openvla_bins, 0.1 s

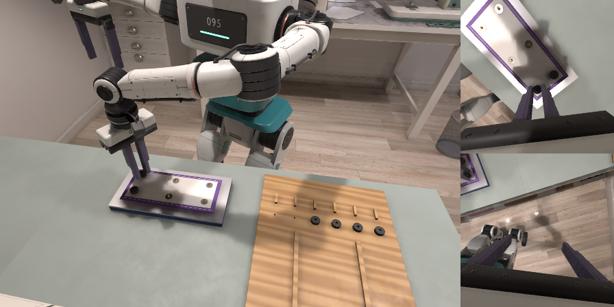R -401 -301 864, 0 74 67, -82 -38 42, 128. L -244 48 741, 0 74 67, -68 50 -54, 20. Base. Camera 587, 0 -74 -67

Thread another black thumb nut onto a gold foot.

128 128 128 128 128 128 255 128 129 129 128 128 128 0 128 128 128
